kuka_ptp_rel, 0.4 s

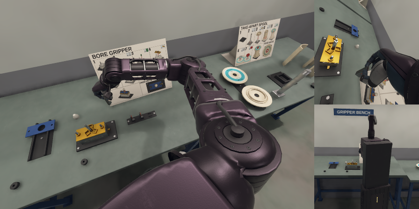R joints 67 40 -73 108 58 -64 27, 514 -51 176, 0 0 -100, 77 63 0, 3, tips 15 27 90, 16 47 92, 5 37 54, -8 35 48, -18 35 44. Torso joints 758. Base. Camera 108 -45 617, 45 -33 -83, -60 -80 0

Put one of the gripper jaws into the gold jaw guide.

PTP_REL {A1 2.07, A2 -15.95, A3 -1.82, A4 -18.84, A5 15.69, A6 3.83, A7 -31.26}
GRIP(0.0)
